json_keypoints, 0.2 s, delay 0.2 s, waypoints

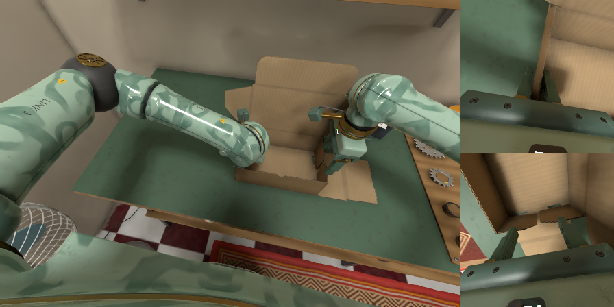R 466 -188 88, 0 1 -100, 100 3 1, 72. L 464 51 35, 45 10 -89, 1 -99 -10, 17. Base. Head 12 57. Camera 140 15 530, 54 11 -84, 21 -98 0
{"right": {"points": [465.7, -188.9, 207.9, 420.2, -188.9, 87.6, 512.2, -186.6, 88.1]}, "left": {"points": [409.5, 39.6, 141.3, 463.7, 32.7, 32.9, 463.3, 69.3, 36.6]}, "base": [0.0, 0.0, 0.000], "head": [0.207, 0.988]}

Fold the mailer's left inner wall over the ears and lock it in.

{"right": {"points": [461.5, -191.3, 228.5, 418.8, -190.4, 108.7, 502.8, -188.9, 108.3]}, "left": {"points": [409.9, 36.6, 121.5, 462.6, 36.8, 12.7, 462.3, 66.1, 16.6]}, "base": [0.1, 0.0, 0.000], "head": [0.209, 0.987]}
